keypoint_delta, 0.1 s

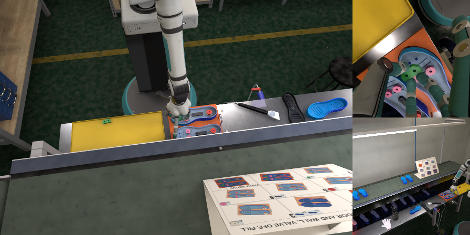R 8 975 478, 0 100 -1, 99 0 15, 19, tips 0 -19 146, 98 -32 140, 11 14 146, -10 14 146, -97 -32 140. Base. Camera 1035, 0 90 43, 100 0 0

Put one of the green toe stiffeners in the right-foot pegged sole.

R497508506514501501484501497t500502499i500500500m499497499r500497499l499500500
